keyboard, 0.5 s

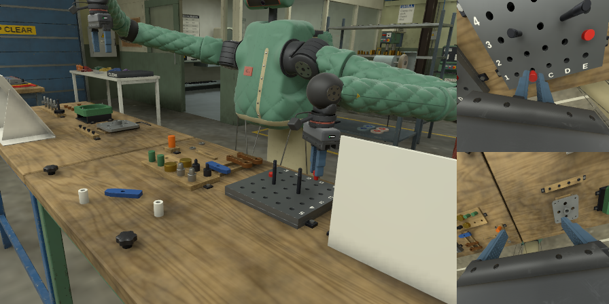R -474 19 1304, 0 100 0, -64 0 77, 110. L 238 313 820, 0 100 0, -22 0 98, 16. Base. Camera 382, 0 31 95, 100 -1 0

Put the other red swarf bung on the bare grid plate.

R> a1 L> d1 f8 x16
